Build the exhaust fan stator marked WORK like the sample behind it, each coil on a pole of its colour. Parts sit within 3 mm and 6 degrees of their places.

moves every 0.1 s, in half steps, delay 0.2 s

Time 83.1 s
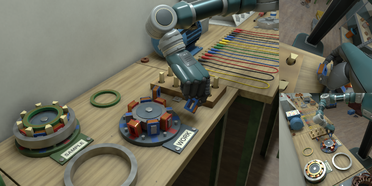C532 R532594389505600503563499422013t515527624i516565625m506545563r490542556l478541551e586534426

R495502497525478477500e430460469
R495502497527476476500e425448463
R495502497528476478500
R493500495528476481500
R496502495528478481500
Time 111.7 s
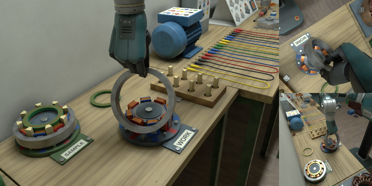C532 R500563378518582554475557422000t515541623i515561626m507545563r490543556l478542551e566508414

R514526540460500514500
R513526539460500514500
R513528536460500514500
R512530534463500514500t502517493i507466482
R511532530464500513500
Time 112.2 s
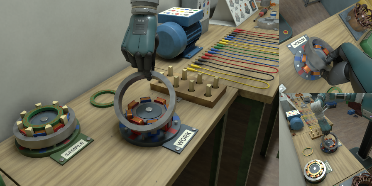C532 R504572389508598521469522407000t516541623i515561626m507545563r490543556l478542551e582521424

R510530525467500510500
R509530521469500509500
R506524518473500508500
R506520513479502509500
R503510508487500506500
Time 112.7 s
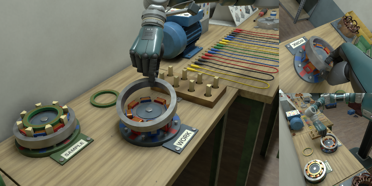C532 R506581394498600492469492405000t516540623i515561626m507545563r490543556l478542551e592535427

hold
R501494502t500516494i507465482
R501492502498500501500
hold
hold
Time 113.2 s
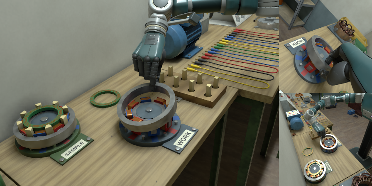C532 R506585396494598482469481407000t516540623i515561626m507545563r490543556l478542551e594540427

R502494503
R502498503496500501500
R504504505491500502500e499506498
R504510505488500504500
R504514505488498504500
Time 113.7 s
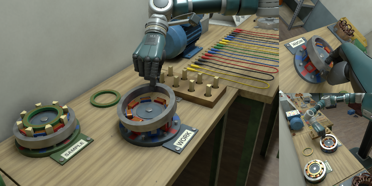C532 R506586396494598481469480407000t516540623i515561626m507545563r490543556l478542551e594540427

R502516503485498504500
R502516503487498503500
R503516500488500504500
R502514499488500504500
R500514497490500503500t499519492i507466481
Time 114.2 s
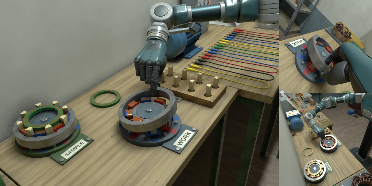C532 R506590397491595470470469410000t517539623i516560626m507545563r490543556l478542551e594545426

R499516496490498503500
R498514494491498502500
R499512496494498502500
R499510496496500501500
R501510494496500501500
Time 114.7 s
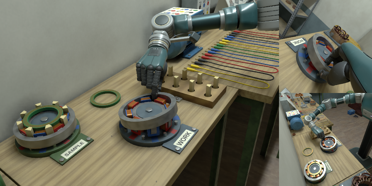C532 R507594397489592463471462412000t516538624i516559625m507545563r490543556l478542551e594549425

R499504496
Rt502523491
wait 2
R501504494500498500500t501512496i503483493
Rt500501500i500501500
R501504494500500500500t500499500
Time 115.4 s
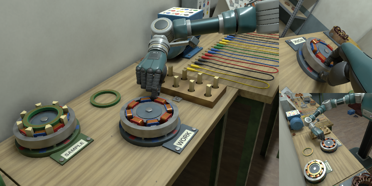C532 R506596396488591460471459414001t514536624i516557625m507545563r490543556l478542551e594551424

Rt500498500i500501500
Rt500498500i500501500
R502500496t500498500i500503500
R502486496t500498500i499504500e500492503
R502468496i499504500e501480507
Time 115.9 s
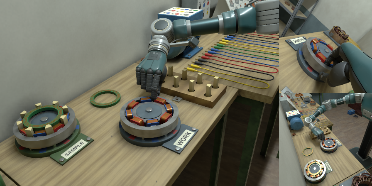C532 R506597396488591461471459414004t514533624i516559625m507545563r490543556l478542551e594551424

R505444496503496500500i499504500
R508432501504490499500t501498500i500504500m500500501r500500501
R519446508509474498500i500503500m500501503r500497503l501498503
R532474515515456496500t501498500m500499507r500498506l500498505
R549494523522436498500m500497506r500499504l500499504e455468495
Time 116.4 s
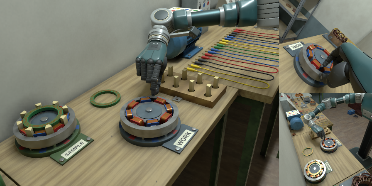C532 R507588396489592461474460412009t514530624i515564625m507545563r490543556l478542551e594546425

R561498529528420501500m499499506r500500503l500500502
R570498534532410505500m499500505r500500502l500500502
R574498533532408508500r500500502e488460501
R574502533529410511500r500500502e502438509
R568506531524418514500t500499500r500500502l501500502e517424512
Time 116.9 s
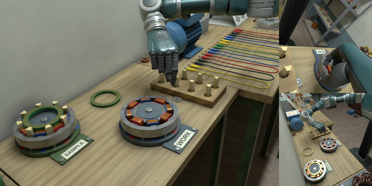C532 R518585402505597476518475405011t515529624i515566625m506543571r490540561l478540556e586539425

R553512525517436512500m500500501r500500502e520442510
R537514514512456509500r500500502e518466506
R519512505505478503500r500500502l500500501
R507506499501492502500
R502502499
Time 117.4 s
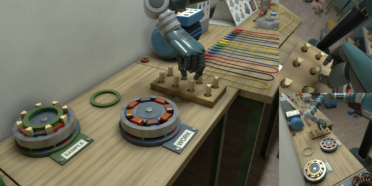C532 R533586411502600499575497434012t515528624i515566625m506544574r490540565l479539558e590525427

hold
hold
R500502497
R500508497500498500500t501503500i500498500
R500514497502496499500t501505500i500496500e494494499
R500518497503496500500t500505500i500496500e494496499
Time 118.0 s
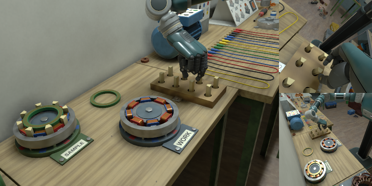C532 R535588412501600500579499439012t515528624i515566625m506543574r490540566l478539559e590525427

R500516497t500504500i500496500e496500501
R500514497500498500500t500504500i500495500e497506500
Rt500504500
Rt500504500i501495500
Rt500501500i500499500
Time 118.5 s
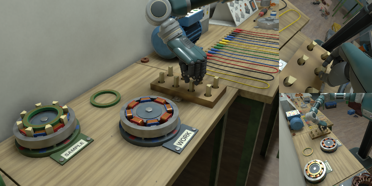C532 R535592412501600501580500440004t515534624i516561625m506544574r490540566l478539559e589525427

Rt500504498i501495498m500500499r500500499
Rt501509497i501491497m500500497r500500497l501500498
R500494497t501511496i502489496
R500486497m500500497r500500497l501501497
R500462497t501511497m500500497r500500497
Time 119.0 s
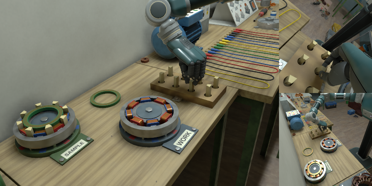C532 R535592412501600501581500441001t515535624i516558625m506544573r490540565l478539559e589525427

R502432496m500500497l501500498e506468501
R497414490500502500500m500500497r500500497l500500498e500446497
R490416477500506500500e495442494
R474436454500512500500m500500497r500500497l500500498
R458464424500520500500
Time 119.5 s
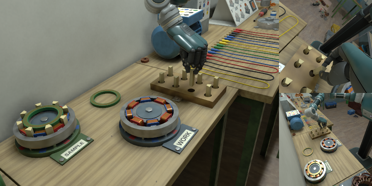C532 R535581411501600501580500440000t515536624i516558625m506544569r490540561l479540555e590519427

R442486401500528500500m500500497r500501497l500501498e448498482
R434498384500532500500e439498477
R430500379500534500500m500500497l500501498
R432504378500534500500
R436512390498532501500m500501498r499501499l500501499
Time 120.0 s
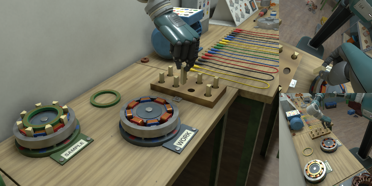C532 R525572396501600501570500429000t515536624i516558625m506544565r490541558l479541553e580514423

R447526407498528501500
R462530433498520501500
R479526460498512501500t502511497r500502499
R492514483
hold
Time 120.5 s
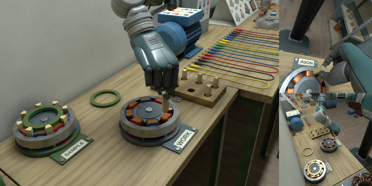C532 R509576368502600501548500413000t515536624i516558625m506545562r490542556l478542551e567517416

R500502497
hold
hold
R499502498
R499504498
R499508498499498498500e495502497
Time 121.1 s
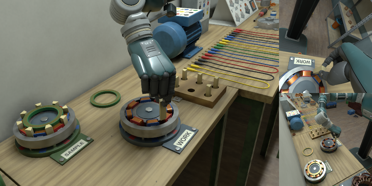C532 R508578366502600500547499411000t516536624i516558625m506545562r490543555l478542551e566519416

R498510501e491502495
R498512501
R498516501
R499524498
R500534497
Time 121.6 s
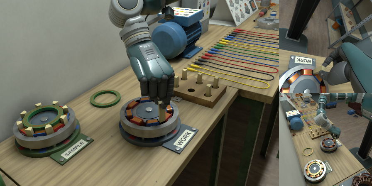C532 R508580367502600499547498412000t516536624i516558625m506545562r490543555l478542551e565519416

R502538496
R500536497
R500524497
R500514497
hold
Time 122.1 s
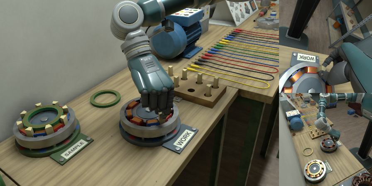C532 R508588367502600499547498412000t516536624i516558625m506545562r490543555l478542551e565524415

hold
hold
Rt501505498i500495498
R500502497t500501500i500499500
Rt500499500i500501500
Rt500498500i500502500
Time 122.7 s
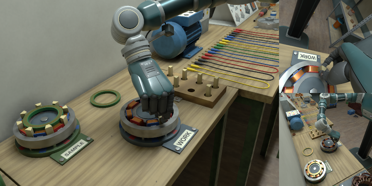C532 R508590367502600499547498412001t516536624i516559625m506545562r490543555l478542551e564525415

Rt500498500i500502500
R500498497t500497500i500503500
R502486499t500493500i500505500m500499504r500498504l501498502
R503468500502498499500t500494500i499504500l500499503e499476498
R511440507502496499500m500499508r500498507l501498506e512462506
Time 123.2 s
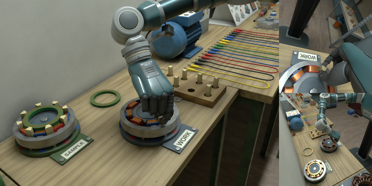C532 R508590367502600499547498412006t515533625i516562625m506545562r490543555l478542551e564525415

R524422517500492500500m500500505r500500504l500499503e521454511
R548434541500486500500r500500503
R569462565500478500500m500500502r500500502l501499503
R588486583500472500500m500500502r500500502l501499503e579494539
R597496591501470502500m500500502r500500502e585494537
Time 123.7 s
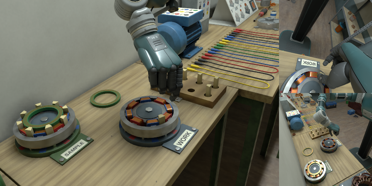C532 R514576373502600500554499416012t515528624i515566625m506544570r490541562l478540556e569517418

R602504593503468500500m500500502r500500502l500500502e590496533
R597512591502468499500m500500502e585506527
R585536578502472499500m500500502r500499501e576520522
R568560564502478499500e561528516
R545562541502486499500e535524508
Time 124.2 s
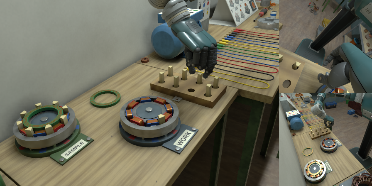C532 R538576396501600500574500432012t515528624i515566625m506543573r490541566l479539560e591516427

R523546520
R508524504502498499500
R502508499500498500500
hold
hold
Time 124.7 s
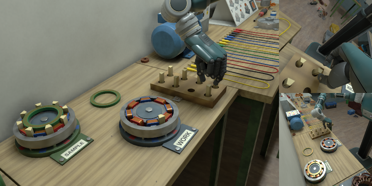C532 R546587403501600501579499439012t515528624i515566625m506543574r490540566l479539560e599521429

R500500497
R500502497
R500506497
R500512497500498500500t500505500i500495500
R500516497500496500500
R500518497t499505500i500495500
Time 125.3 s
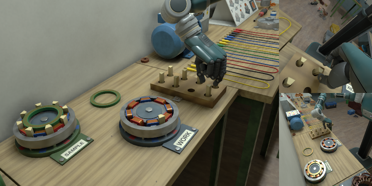C532 R546588403501600501579499439012t515528624i515566625m506543574r490540566l479539560e599522429

R500516497500498500500t500505500i501494500
R500510497500498500500t500505500i501495500
Rt500505500i501494500
Rt500503499i500497499
Rt501507497i501493497m500500499r500500499l500500498
